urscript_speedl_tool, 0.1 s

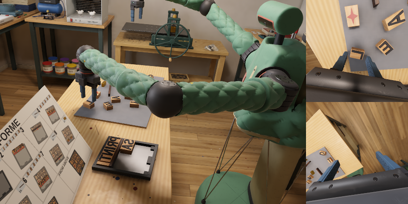R -84 353 1815, 0 100 0, 39 0 92, 110. L -260 593 1085, 0 100 1, 88 1 -47, 55. Base. Camera 652, 4 48 88, 100 -8 0

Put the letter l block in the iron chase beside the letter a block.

speedl(in_tool([0.000, 0.000, 0.000, 0.00, 0.00, 0.00]), a=5) # right
rq_move(0) # right
speedl(in_tool([-0.006, 0.008, 0.000, 0.00, 0.00, 0.00]), a=5) # left
rq_move(128) # left
set_base([0.000, 0.000, 0.00])
